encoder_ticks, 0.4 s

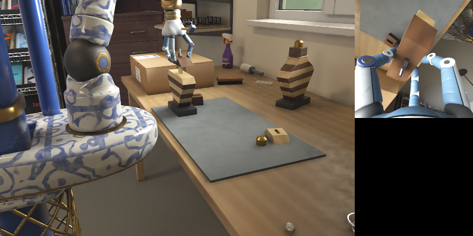R joints -40 22 5 97 -4 59 -132, 402 324 223, 4 0 -100, -100 2 -4, 44, tips 0 -48 147, 18 12 143, -16 13 144. Torso joints 492. Base. Camera 28 -791 431, 29 89 -36, 94 -33 -4
1588,2303,2106,3147,2000,2723,551,44,0,-48,147,18,12,143,-16,13,144,492,0,0,2048

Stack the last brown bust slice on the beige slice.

1590,2330,2107,3180,1993,2664,558,29,0,-25,142,18,0,140,-14,-3,140,492,0,0,2048
